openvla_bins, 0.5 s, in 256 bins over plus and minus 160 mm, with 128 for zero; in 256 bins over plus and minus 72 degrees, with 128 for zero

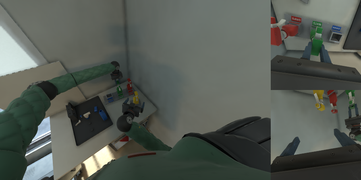R 1 87 660, 28 -44 86, -95 -23 19, 110. L -188 -81 967, -1 64 77, -91 30 -27, 25. Base. Camera 901, 0 -66 -75

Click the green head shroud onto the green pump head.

128 128 128 128 128 128 255 129 131 131 128 128 128 44 128 128 128
